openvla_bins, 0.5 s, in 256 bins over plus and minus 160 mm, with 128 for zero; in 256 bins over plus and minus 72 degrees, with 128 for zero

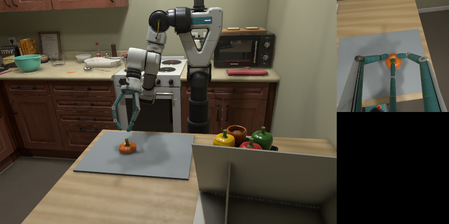R -167 65 967, -12 98 -13, -69 1 72, 28, tips 0 -21 199, 18 10 200, -17 10 199. Base. Camera 544, -4 -91 -40

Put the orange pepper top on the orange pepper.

128 157 138 128 128 128 41 128 128 128 128 128 128 128 128 128 128 128 128
